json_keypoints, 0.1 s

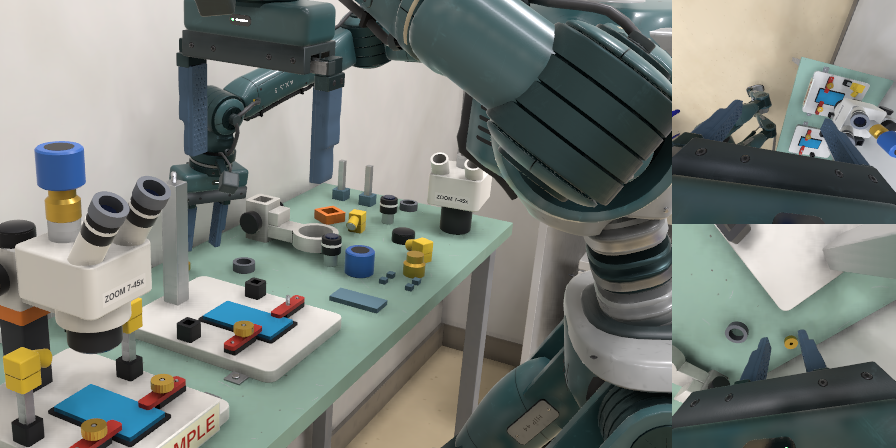R 541 -171 49, 14 -4 -99, 68 73 6, 39. L 329 366 351, 1 0 -100, 94 -35 1, 110. Base. Camera 175 1018 541, 12 -93 -35, -99 -15 4
{"right": {"points": [523.8, -165.7, 167.7, 520.8, -192.7, 47.1, 560.8, -149.5, 50.9]}, "left": {"points": [328.2, 366.6, 471.2, 389.8, 343.2, 351.7, 268.1, 388.7, 350.7]}, "base": [0.0, 0.0, 0.000]}

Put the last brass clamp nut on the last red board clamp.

{"right": {"points": [524.0, -165.9, 167.7, 521.1, -192.8, 47.2, 561.0, -149.5, 51.0]}, "left": {"points": [328.2, 366.7, 471.2, 389.9, 343.3, 351.7, 268.1, 388.8, 350.6]}}
